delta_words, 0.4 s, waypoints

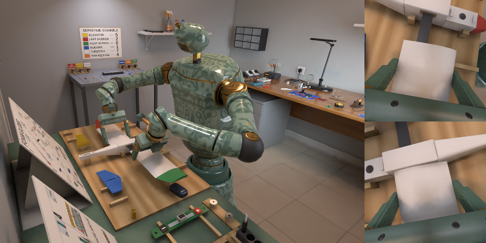R -265 517 978, 29 87 -40, -81 0 -58, 93. L -119 497 833, -30 86 42, 81 -1 59, 93. Base. Camera 569, 2 39 92, 100 -4 0

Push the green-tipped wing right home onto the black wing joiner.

R right 0 close 3 L left 22 down 22 near 24 tipaway 0 close 3 B500500500
